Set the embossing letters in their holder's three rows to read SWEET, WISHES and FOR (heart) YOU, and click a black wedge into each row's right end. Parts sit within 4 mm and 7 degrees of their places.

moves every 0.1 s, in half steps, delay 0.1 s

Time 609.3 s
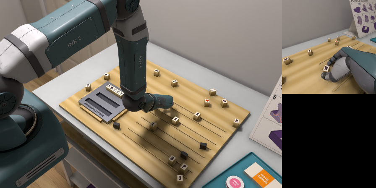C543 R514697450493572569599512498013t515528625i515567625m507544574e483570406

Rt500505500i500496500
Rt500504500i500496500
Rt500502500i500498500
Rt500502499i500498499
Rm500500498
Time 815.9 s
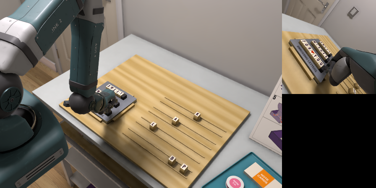C543 R465693435509598517544481588000t521544580i517546624m506544575e461562420

R499534499
hold
Ri499504501
hold
R497534497i499505502
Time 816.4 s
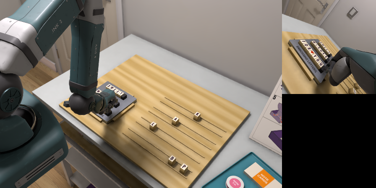C543 R465693435509598517544480588000t521544580i518546623m506544575e461562420

Ri500503501
R497524497i499507502
R499506499i499504501
R500488500496500501500i500501500
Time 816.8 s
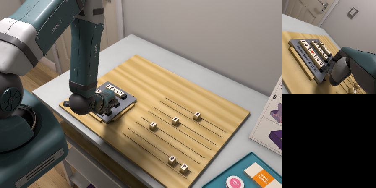C543 R464693434509598516544482588000t521544580i517549624m506544575e461561419

R501470504i500498499
R504464504i500500501
R507476507
R516490526i500500501
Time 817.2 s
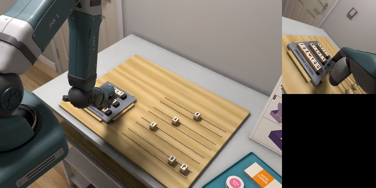C543 R465687436509598515544483588000t521544580i517550625m506544575e459554417

R532498552i500498499
R533502554500502500500
R520506533
R508510515500500500500
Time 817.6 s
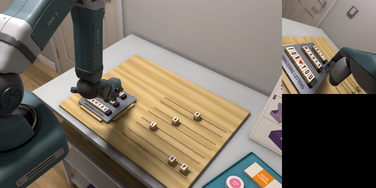C543 R471687445508598515545483588000t521544580i517548624m506544575e460553416

R503512506
R501514501
R500516500
R500516500
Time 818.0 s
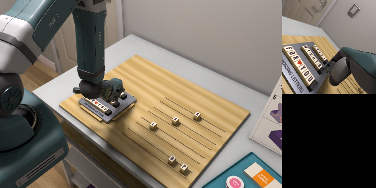C543 R471690446509598515545483588000t521544580i517548624m506544575e460556417

R500514500
R500512500
R501514499
R501514499i499503501
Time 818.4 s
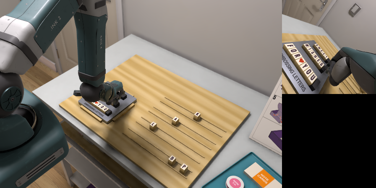C543 R471693446509598515545482588000t521544580i517548624m506544575e461558418

R500518497
R500524497
R502528496i499503501
R502532496
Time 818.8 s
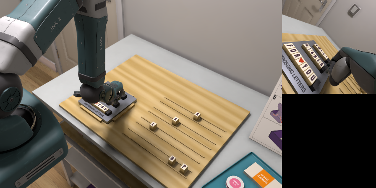C543 R471693446509598517545481587000t521544580i517547624m506544575e461559419

R500534494
R500534494i499504501
hold
Ri499505502
Ri500503501
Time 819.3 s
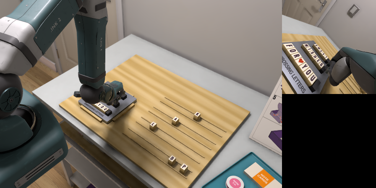C543 R471693446509598517545480587000t521544580i518546623m506544575e461560419

Ri499507502
R500524494i499504501
R499506493i500503501
R502488496496500501500i500500501
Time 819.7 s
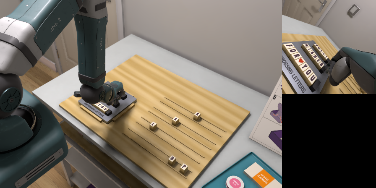C543 R471693446509598516545481587000t521544580i517548624m506544575e461559418

R504470502i500497499
R506464503i500498500
R507476507i500499500
R517490528i500499500
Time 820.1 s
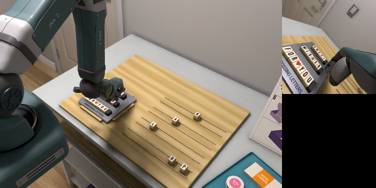C543 R472687446509598515545483588000t521544580i517547624m506544575e460552416

R530498554i500501500
R530502554i500501500
R520506533
R509510516i500502501
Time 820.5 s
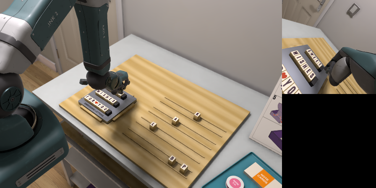C543 R477687456509599515545483588000t521544580i518546624m506544575e460553416

R504512504i500502501
R501514501
R500516500
R500516500
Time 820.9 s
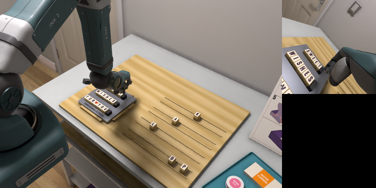C543 R478690457509599515545483588000t521544580i518547624m506544575e461555417

R500514500
R501514499
R501514499
R501514499501502501500
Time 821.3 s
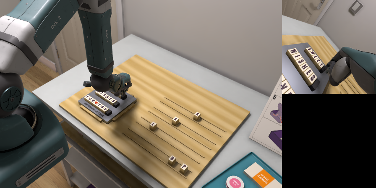C543 R478693457509598515545483588000t521544580i518547624m506544575e461558418

R500518497i499501500
R500522497
R500528497
R502530496
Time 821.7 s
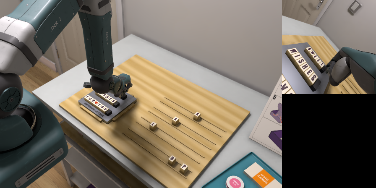C543 R478693457509598517546481587000t521543580i518545623m506544575e462559418

R500532494i499506502
Rt500501500
Ri498507502
Ri499504501
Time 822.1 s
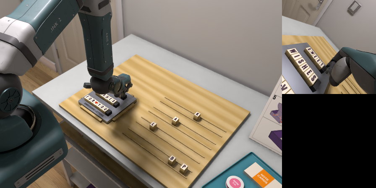C543 R478693457509598517546480587000t521544580i518545624m506544575e462559418

hold
Ri499504502
R500522494i498508502
R500504494
R505482493i499504501
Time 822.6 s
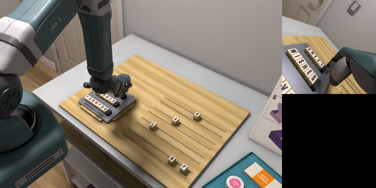C543 R478693457508598516546482587000t521544580i517549625m506544575e461558418

R509458489497502500500i499503501
R514446477496504501500i501496499
R523456463493508504500
R538466444490514507500i501496499
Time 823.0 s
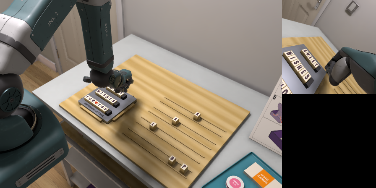C543 R481684452508599512549485586000t521544580i517549625m506544575e462548412

R550468422488522508500i500497499
R552468412488524508500i500499500
R548472419488522508500
R541480435490518507500i500501500
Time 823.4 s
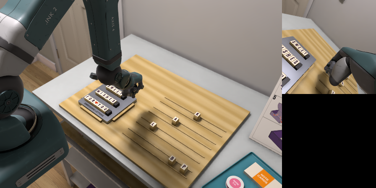C543 R490677435503600504563495578000t521544580i517547624m506544575e467538401

R530486453491514505500
R520492471496508504500
hold
Ri500502501
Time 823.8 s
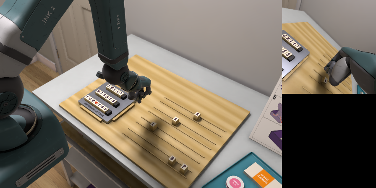C543 R494675428500600500568500573000t521544580i518545624m506544575e469535396

hold
R501500499
hold
hold
hold
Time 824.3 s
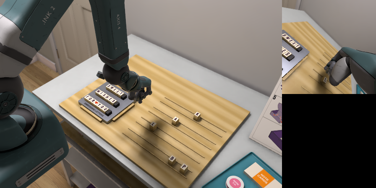C543 R494675428500600500568500573000t521544580i518547624m506544575e469535396

R495490491504510504500
R485480481509520510500
R479470471514530515500
R476464465516536518500
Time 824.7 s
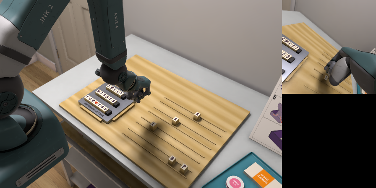C543 R491671425494600507577501563000t521544580i518548624m506544575e468531393

R480470472515532516500
R485480481509522510500
R493492490504510504500
hold
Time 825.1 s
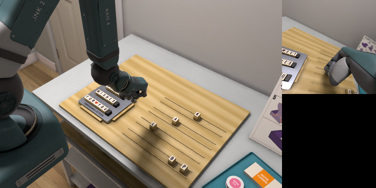C543 R488666421488598516587503549000t521544580i518548624m506544575e465527389

hold
R500500500500500500500
hold
hold
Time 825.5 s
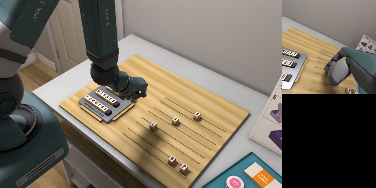C543 R488666420488598516587503549000t521544580i518548624m506544575e465527389

hold
hold
hold
hold
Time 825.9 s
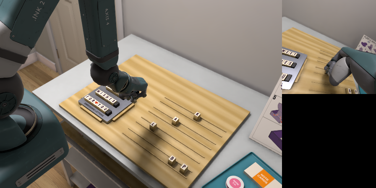C543 R488666421488598516587503549000t521544580i518548624m506544575e465527389

done
